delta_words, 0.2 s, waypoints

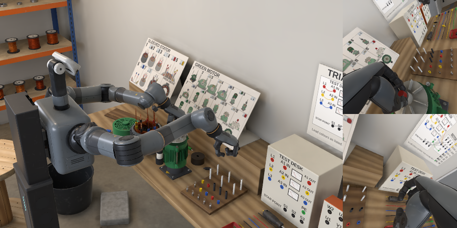R 230 999 1462, 0 100 -2, 100 0 7, 6, tips 17 31 108, 25 62 109, 6 44 75, -13 40 66. L 30 1056 1766, 0 100 0, -100 0 3, 10, tips 17 -28 124, 24 -55 125, 6 -55 126, -13 -40 59. Base. Camera 1292, 0 48 88, 100 0 0

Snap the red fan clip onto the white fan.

R left 1 close 1t500500500i499501500m500500500r500500500 L up 2 tipaway 0 close 10t505466486i499517492m500519488r500499498 B500500500
